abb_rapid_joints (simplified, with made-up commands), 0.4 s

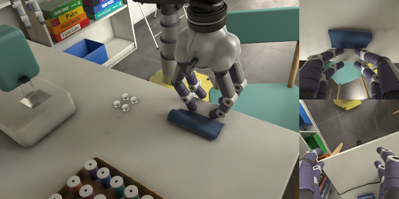R joints 128 51 -106 102 114 -98 -8, 648 -398 134, 0 0 -100, 53 85 0, 202, tips 29 -117 235, 29 116 235, -29 116 235, -29 -116 235. L joints 115 35 -114 61 -68 92 -79, 875 483 25, -5 1 -100, -18 -98 0, 38, tips 30 32 234, 29 -32 234, -29 -32 234, -29 32 235. Torso joints 347. Camera 1421 633 516, -66 -41 -64, -43 89 -13
T_ROB_R: MoveAbsJ [128.1,51.3,-105.5,102.5,113.6,-97.5,-8.1], v10, fine, tool0;
T_ROB_R: g_MoveTo 201.7;
T_ROB_R: Set_thumb [29.5,-116.6,234.7];
T_ROB_R: Set_index [29.5,116.4,234.7];
T_ROB_R: Set_middle [-29.5,116.4,234.7];
T_ROB_R: Set_ring [-29.5,-116.4,234.7];
T_ROB_L: MoveAbsJ [115.1,35.4,-114.1,61.0,-68.5,92.3,-78.8], v10, fine, tool0;
T_ROB_L: g_MoveTo 38.2;
T_ROB_L: Set_thumb [30.1,31.8,234.5];
T_ROB_L: Set_index [29.5,-32.1,234.2];
T_ROB_L: Set_middle [-29.5,-32.0,234.2];
T_ROB_L: Set_ring [-29.5,32.0,234.7];
Set_torso [346.9];

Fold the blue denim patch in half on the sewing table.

T_ROB_L: MoveAbsJ [114.6,34.4,-114.2,59.6,-68.3,92.5,-78.0], v20, fine, tool0;
T_ROB_L: g_MoveTo 40.1;
T_ROB_L: Set_thumb [29.1,32.8,234.5];
T_ROB_L: Set_index [29.5,-33.4,234.7];
T_ROB_L: Set_middle [-29.5,-32.1,234.1];
T_ROB_L: Set_ring [-29.5,32.1,234.7];
